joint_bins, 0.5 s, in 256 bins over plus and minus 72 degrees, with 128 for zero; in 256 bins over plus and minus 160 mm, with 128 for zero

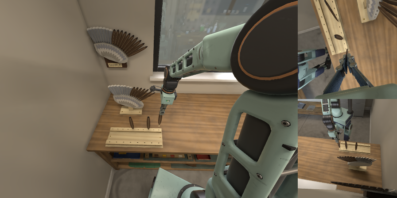R joints -28 18 5 112 4 50 -83, 386 250 228, -4 8 -100, 92 38 0, 2. Torso joints 423. Base. Head 24 45. Camera -6 168 736, 65 29 -71, 41 -91 0

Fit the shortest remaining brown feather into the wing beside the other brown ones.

145 138 131 109 153 137 90 0 128 128 128 128 128 128
